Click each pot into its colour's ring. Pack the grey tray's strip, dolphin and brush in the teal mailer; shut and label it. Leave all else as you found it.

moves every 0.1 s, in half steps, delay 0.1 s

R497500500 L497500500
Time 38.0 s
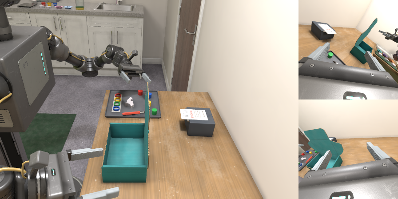C532 R483602337589518542543501410110e377632293 L496623484550516415419473448110e414646568

R497496500 L497496500
R496486499e510482497 L497486500e508486496
R496472499e508468499 L497474500e506472495
R496458499e508454496 L497460500e506458495
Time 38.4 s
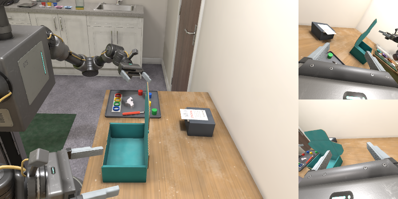C532 R483599337589518542543501410110e377629293 L496620484550516415419473448110e414643569

R496450499e510446492 L497450500e511452498
R497450500e511444491 L498448499e512452496
R497454500e512448494 L498454499e511456495
R497456500e511452495 L497456500e508458496
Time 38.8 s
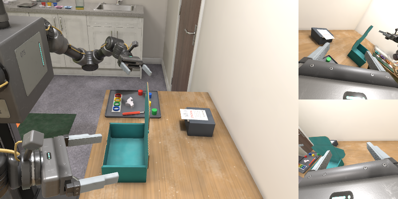C532 R483589337589518542543501410110e377619292 L496609484550516415419473448110e415633569

R496462499e508456499 L496462499e505460496
R496460499e508454496 L496460499e508458496
R496462499e507456497 L497462500e506460495
R497460500e510454497 L497460500e506460495
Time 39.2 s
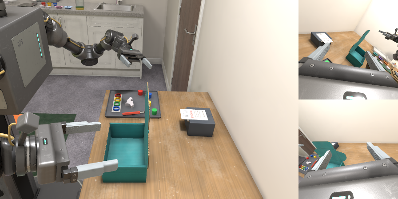C532 R482580337589518542543501410110e377610292 L495601484550516415419473448110e415624569

R497458500e510452497 L497458500e506458495
R497458500e510452497 L497458500e508456496
R496462499e508454499 L497462500e506458495
R496470499e505462503 L497472500e503464492
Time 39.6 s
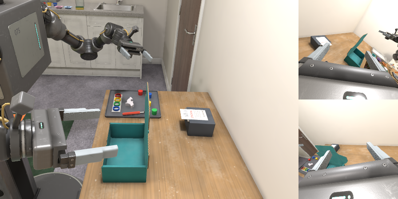C532 R483571337589518542543501410110e377601292 L495592484550516415419473448110e415615569

R496484499e506476502 L498484499e503478492
hold
L497500500
hold
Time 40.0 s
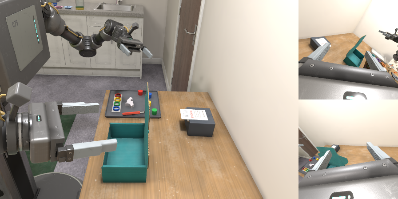C532 R482570337589518542543501410110e376599293 L496590484550516415419473448110e414612569

R497498500
hold
B499500495
B495500481
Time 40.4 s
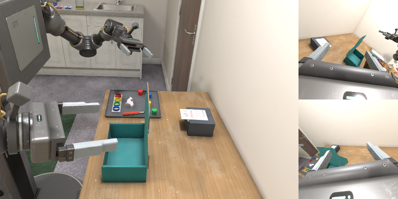C532 R482569337589518542542501409110e376599293 L496590484550516415419473448110e414612569

R494500498 L497500498 B491500462
R489498495 L495498494 B487501447
B485501438
R492500497 B485501438
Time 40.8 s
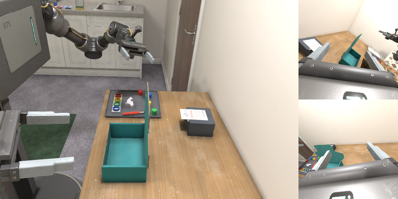C532 R461569320594518528529501404110e350599293 L496590464537516408412473460110e427612560

B487501445
B489500457
B493500474
R500500503 L498502503
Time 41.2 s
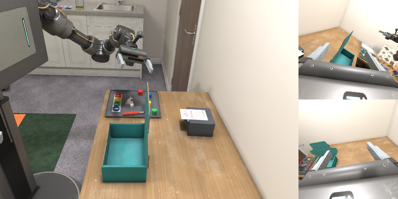C532 R439569309597518516516501401110e326599296 L493590446524516404408473472110e438612550

L499502504
R503502502
hold
hold
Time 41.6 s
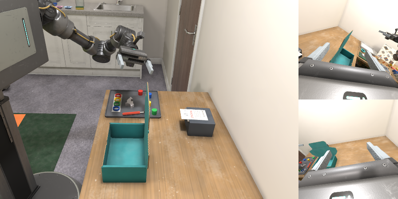C532 R440569309597518516516501401110e326599296 L493590447524516404408473472110e438612551

hold
hold
hold
R509494526507490500460 L502514511506496502460
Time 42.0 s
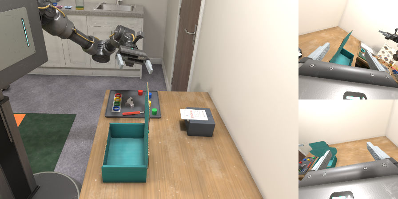C532 R440569309597518516516501401110e326599296 L493590447524516404408473472110e438612551

R521486554516478502460 L504528522513492506460
R534476583523464502460 L506546536520486509460
R543472606529454504460 L511558544524482512460
R545470617529448504460 L513560548525482513465
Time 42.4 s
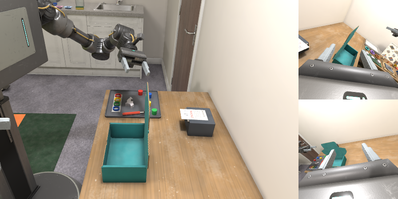C532 R447565325590515541538516409069e334593290 L495598453532529410413472460064e436609556

R540472616523448502460 L511558547527482514500
R530480597512456501472 L508550540525484510500
R519486577502462501500 L506540533519488508500
R514490566494466501500 L505534528515490506500
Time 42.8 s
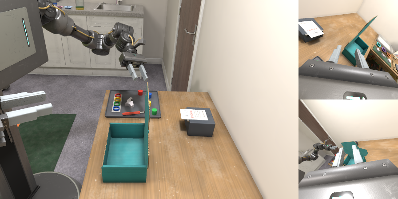C532 R455560346572512569565526428027e348581283 L497609461538546420420473447044e436605560

R514490566493466500500e609502498 L505534528515488506500
R517492576493462500500 L506540533519488508500
R521490588493456500500 L506544536519486511500
R524488598491450499500 L508550540522484511500
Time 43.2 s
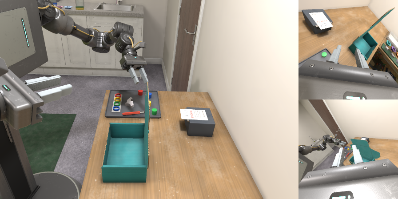C532 R459558361551516585582523447027e372581284 L499617468541558430427476436044e436602562

R523486609488444499500 L508556547526482511500
R523486614488442499500 L509560553528482512500e522474501
R519488611489444502500 L509560553527482514500e528460502
R516492612491454506500 L509560553527482514500e530458502
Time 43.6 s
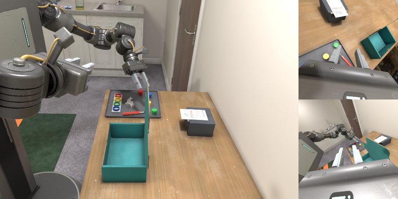C532 R465556384512523597596521483027e406576296 L501629478543574448438483424044e439596564

R516494616493464510500 L506558553528480512500e534460497
R507502608492468511500 L506556553528480512500e537464489
R490516591488468514500e580448571 L506556551528482512500e539468483
R469536544474472509500e539426528 L505550545524484512500e534476480
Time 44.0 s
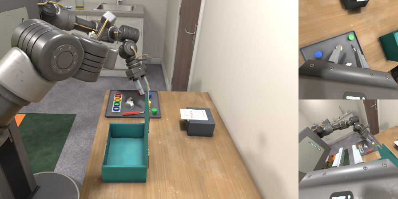C532 R467557406485529594596529507027e427567312 L503641489542586470450494413044e445588564

R449554481459482496500e493402478 L503536534519488508500e531480480
R445564429449490486500e461386451 L498520520511492505500e523486485
R454572402445492481500e454378458 L495506507506496502500
R487572400444492482500e472374488
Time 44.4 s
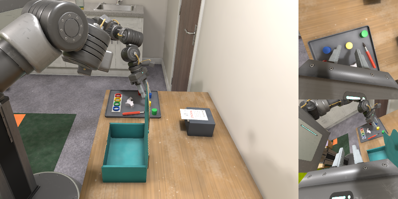C532 R457570396479560577597525507027e422546304 L504646494539590481456500410044e448584563

R533570415442492481500e500374527
R574564433442494481500e529374570
R602556445445496484500e549386603
R612550452448496483500e561406626
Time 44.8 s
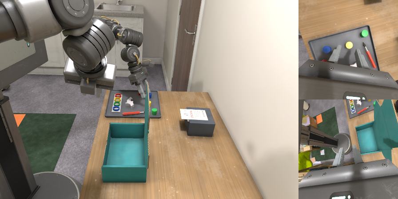C532 R470582380485587547599515504027e424521314 L504646494539590481456500410044e449584562

R617548455451496483500e567438640
R618544458452496481500
R616544460454496482500
R599538467460496487500
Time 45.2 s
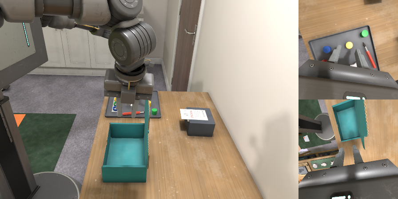C532 R495591370495599515600505504027e436512341 L504646494539590481456500410044e449584562

R572530477471498489500
R541520490481498492500
R514512498
R499506502497500498500
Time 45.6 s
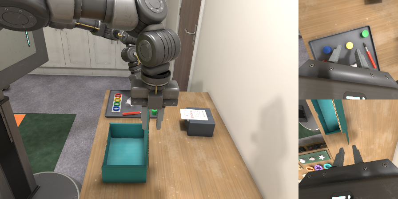C532 R506595367499600501600501505027e442515355 L504646494539590481456500410044e449584562

hold
hold
hold
R493504503
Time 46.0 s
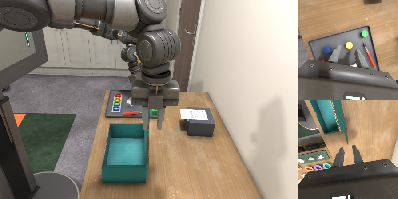C532 R507595367500600500600500505027e442515355 L504646494539590481456500410044e449584562

R489506502 L494500501
R489506502
hold
hold
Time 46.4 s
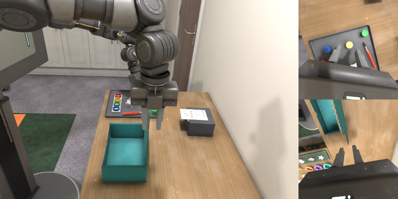C532 R506596367500600500600500505027e442515355 L504646494539590481456500410044e448584563

L503516495
L508528489
L510536485
L512536486
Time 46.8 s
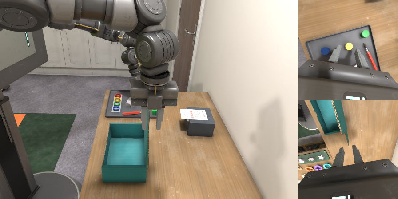C532 R506596368500600500600500505027e442515355 L506651492539590481456500410044e449587560

L510534492
L508530496
L504516498500500500500
hold
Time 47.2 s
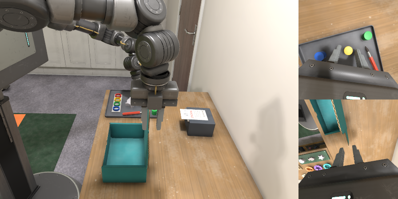C532 R506596368500600500600500505027e442515355 L508657491539590481456500410044e449590558

R493502500 L498500499
L498500499500500500460
L497500500500500500460
L497500500500500500460
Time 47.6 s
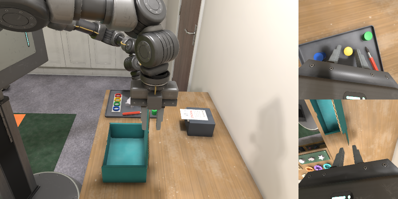C532 R506596367500600500600500505027e442515355 L508657491539590481456500410030e449590558

L497500500500500500471
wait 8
L498500499
hold
hold
hold
L494482505
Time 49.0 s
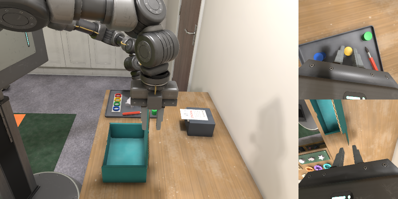C532 R506596367500600500600500505027e442515355 L508657491539590481456500410025e449590558

L485466514500504500500
L460464528500508500500
L435472537500512500500
L416480536500520500500
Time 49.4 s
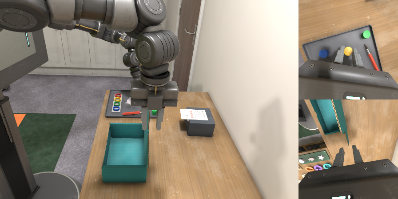C532 R506596367500600500600500505027e442515355 L503651495538590480453500412025e445585565

L406486526500526500500
L400492517500528500500
L399494515499526502500
L402494514499524502500
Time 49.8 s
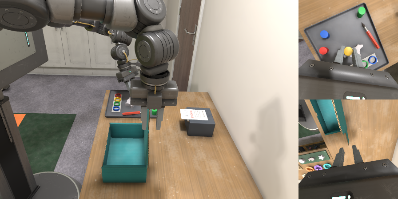C532 R506596368500600500600500505027e442515355 L484648500534590474438501422025e433579577

L408494513500522500500
L425496509500516500500
L447498506499510502500
L473500503499506502500
